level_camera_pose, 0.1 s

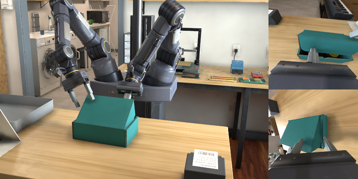R -210 408 1226, 44 86 -28, -83 50 25, 71. L -36 432 1234, -23 62 -75, -96 -1 28, 0. Base. Camera 549, 0 28 96, 100 -1 0
R448602557544586472417550525071 L491608558477562425404499528000 B500500500

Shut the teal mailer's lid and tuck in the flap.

R448605558544586473417550525071 L491612558477561424404499528000
